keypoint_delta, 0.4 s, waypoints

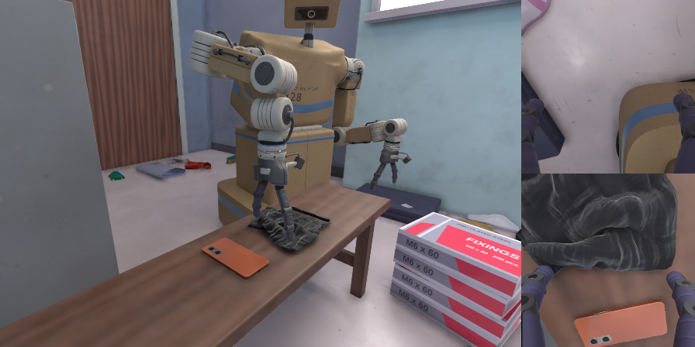R 25 282 555, 1 100 -1, 51 -1 -86, 118, tips 0 -66 149, 0 69 149. L 519 374 1083, -3 100 5, -85 0 -53, 126, tips 0 75 146, 0 -74 147. Camera 646, 0 29 96, 100 -1 0

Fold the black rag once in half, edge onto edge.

R525453535484500499518500503t500492497i500505498 L500500501
